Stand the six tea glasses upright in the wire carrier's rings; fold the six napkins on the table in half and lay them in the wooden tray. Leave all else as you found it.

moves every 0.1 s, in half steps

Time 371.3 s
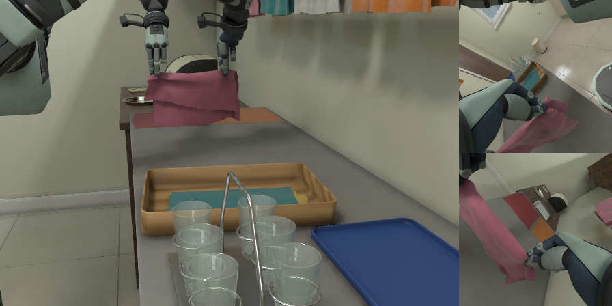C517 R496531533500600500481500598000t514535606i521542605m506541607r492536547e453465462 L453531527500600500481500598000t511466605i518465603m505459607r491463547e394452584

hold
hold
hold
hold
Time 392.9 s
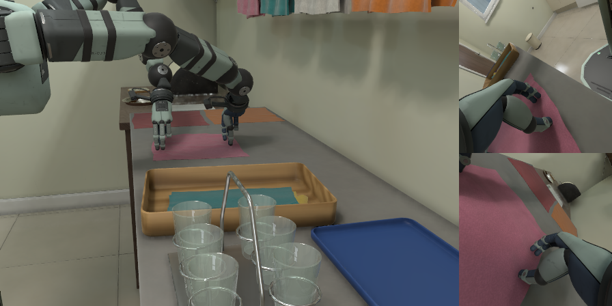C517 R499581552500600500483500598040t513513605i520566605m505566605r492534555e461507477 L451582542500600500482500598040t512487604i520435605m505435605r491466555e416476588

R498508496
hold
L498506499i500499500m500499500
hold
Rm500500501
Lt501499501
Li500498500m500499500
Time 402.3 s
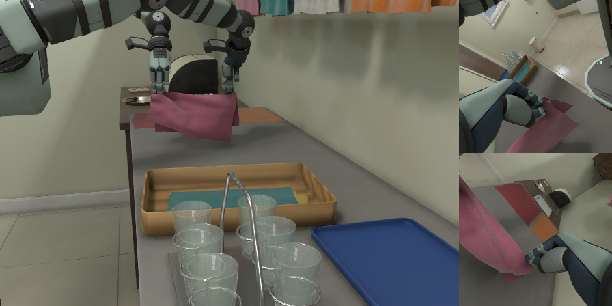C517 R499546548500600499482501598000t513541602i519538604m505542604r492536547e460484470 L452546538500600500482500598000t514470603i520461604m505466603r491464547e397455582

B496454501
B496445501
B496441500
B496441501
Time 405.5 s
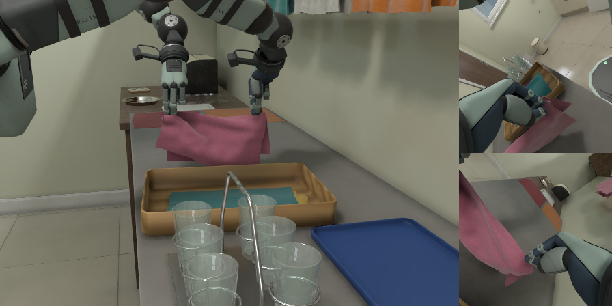C517 R515549492500600499485501599000t513541602i519538604m505542604r492536547e473482418 L468549485499600500484500599000t514470603i520461604m505466603r491464547e416457534

R512506465 L512506472501502498500
R512504465 L512506472
R511504467502502501500 L512506472500502500500
R511506467 L510506471
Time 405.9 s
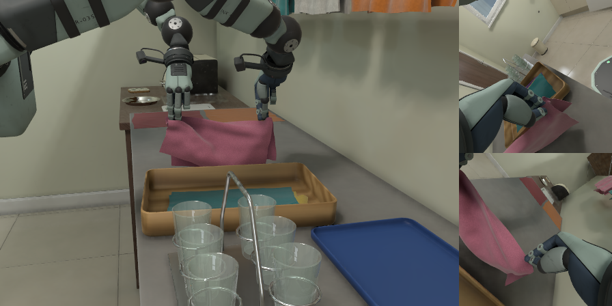C517 R518550485500600500485500599000t513541602i519538604m505542604r492536547e474481413 L471550479500600500486500599000t514470603i520461604m505466603r491464547e420458530

R509508466 L509508470
R507510465 L507508469
R505510465 L504508467
R502510466 L501510468
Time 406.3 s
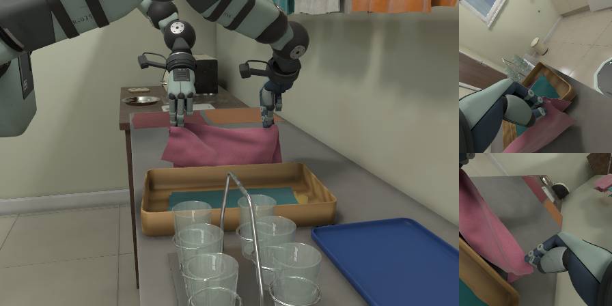C517 R520553478499600500486500599000t513541602i519538604m505542604r492536547e475481408 L473553472500600500486500599000t514470603i520461604m505466603r491464547e424460527

R502510466 L502512466
R502512466 L504514467
R501514468 L503516469
R503516469 L501516468
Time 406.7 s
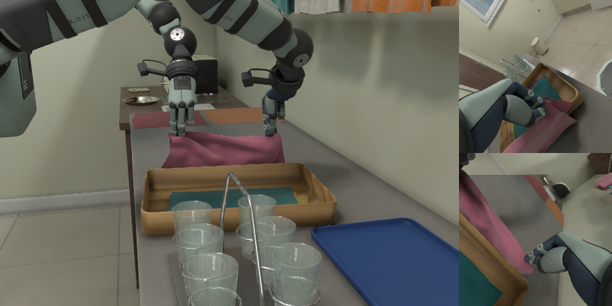C517 R521556471500600500486500599000t513541602i519538604m505542604r492536547e476481403 L474556465500600500486500599000t514470603i520461604m505466603r491464547e429462522

R503516469 L500516469
R501518468 L502516471
R500518469 L502518471
R502518471 L502518471
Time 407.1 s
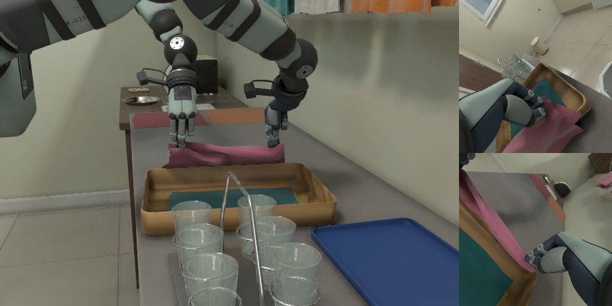C517 R522560464500600500486500599000t513541602i519538604m505542604r492536547e477482399 L475560459500600501486499599000t514470603i520461604m505466603r491464547e433464518

R503516469 L502518471
R502516471 L501516468
R501516468 L501516468
R501516468 L501516468
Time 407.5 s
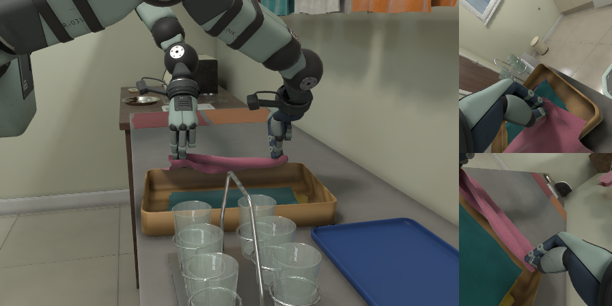C517 R523563458500600500486500599000t513541602i519538604m505542604r492536547e477483395 L476563453500600501486499599000t514470603i520461604m505466603r491464547e436467513

R501514468 L503514469498500499500
R503514469 L503512469
R502514471 L500514469
R502514471 L502516471
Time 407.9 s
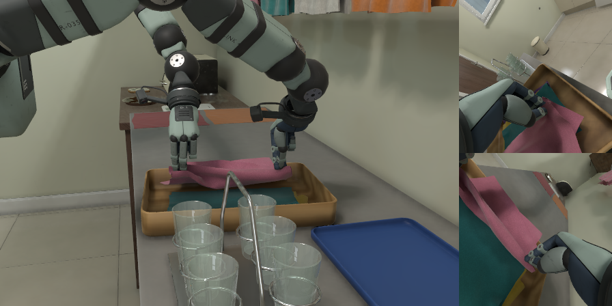C517 R524567451500600500486500599000t513541602i519538604m505542604r492536547e478485392 L477567445500600500486500599000t514470603i520461604m505466603r491464547e440471508

R501516468 L502516471
R501516468 L500516469
R502516471 L500516469
R501518472 L502518471
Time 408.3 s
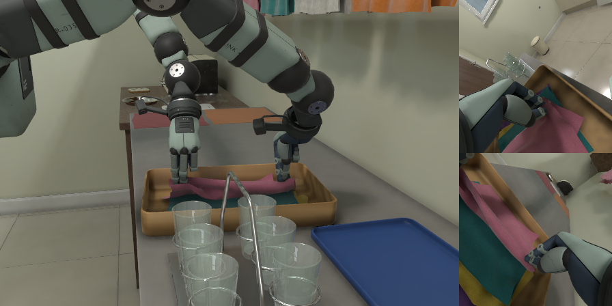C517 R525571444500600500486500599000t513541602i519538604m505542604r492536547e478486388 L478571438500600500486500599000t514470603i520461604m505466603r491464547e442474503

R501518472 L503518472
R502518471 L501518472
R502516471 L501516472e512528484
R501512475 L501514475
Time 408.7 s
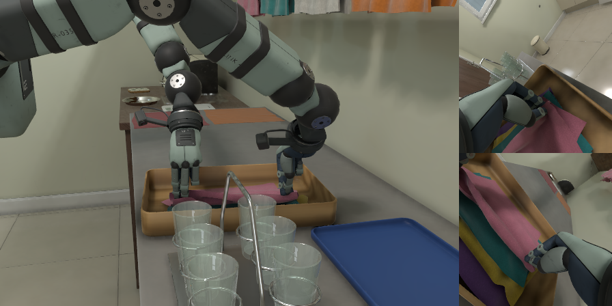C517 R526575438500600500486500599000t513541602i519538604m505542604r492536547e478489385 L479575433500600500486500599000t514470603i520461604m505466603r491464547e445479498

R501508479 L499510478
R500506484 L498506485
R497504489 L499502490
L499500495
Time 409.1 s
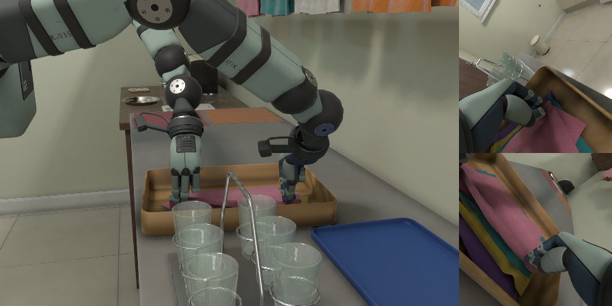C517 R526577434500600500486500599000t513541602i519538604m505542604r492536547e478490384 L479577429500600500486500599000t514470603i520461604m505466603r491464547e446481496

R498498499 L498500499
hold
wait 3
R496498502 L498498503
R497498505 L497498505
